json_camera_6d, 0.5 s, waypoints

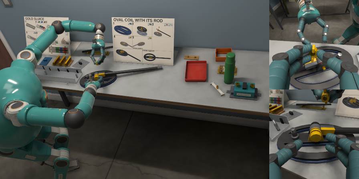R -253 -62 1814, 0 -37 93, 98 -17 -6, 45, tips 0 -32 145, 12 31 147, -12 31 146. L -241 -178 1832, -5 97 -22, -94 2 33, 8, tips 0 13 145, 12 -11 146, -12 -12 146. Base. Camera 1234, -16 -71 -69
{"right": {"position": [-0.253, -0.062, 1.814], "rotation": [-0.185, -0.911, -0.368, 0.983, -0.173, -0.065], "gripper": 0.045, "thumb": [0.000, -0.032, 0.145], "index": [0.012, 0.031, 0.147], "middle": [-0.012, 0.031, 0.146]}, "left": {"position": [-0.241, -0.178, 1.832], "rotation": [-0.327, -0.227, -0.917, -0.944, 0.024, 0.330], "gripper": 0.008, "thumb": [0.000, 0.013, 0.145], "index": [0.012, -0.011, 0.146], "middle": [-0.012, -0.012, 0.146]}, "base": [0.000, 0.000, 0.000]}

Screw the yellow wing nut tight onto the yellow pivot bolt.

{"right": {"position": [-0.253, -0.061, 1.814], "rotation": [-0.185, -0.912, -0.367, 0.983, -0.173, -0.064], "gripper": 0.045, "thumb": [0.000, -0.032, 0.145], "index": [0.012, 0.031, 0.146], "middle": [-0.012, 0.031, 0.146]}, "left": {"position": [-0.251, -0.166, 1.883], "rotation": [-0.056, -0.420, -0.906, -0.998, 0.054, 0.037], "gripper": 0.000, "thumb": [0.000, 0.007, 0.143], "index": [0.012, -0.006, 0.144], "middle": [-0.012, -0.006, 0.144]}, "base": [0.000, 0.000, 0.000]}
